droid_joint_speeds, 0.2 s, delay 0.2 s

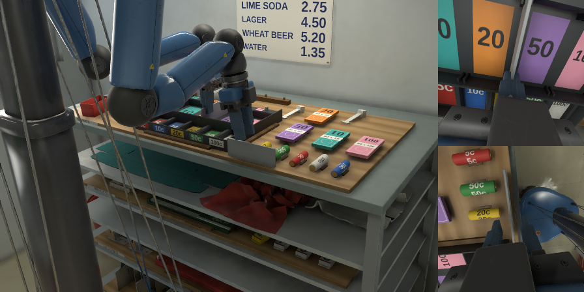R joints 1 -23 130 -10 -106 83, 287 -258 90, 1 -17 -99, -100 -6 0, 34. L joints -31 12 91 0 -103 31, 449 -6 65, 0 0 -100, 0 -100 0, 3. Torso joints 797. Base. Camera -600 -883 514, 72 58 -39, 61 -79 -5

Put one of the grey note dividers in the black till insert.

[0.00, 0.00, 0.00, 0.00, 0.00, 0.00, 0.64, 0.00, 0.01, -0.01, 0.00, 0.00, -0.01, 0.79, 0.000, 0.000, 0.000, 0.00]
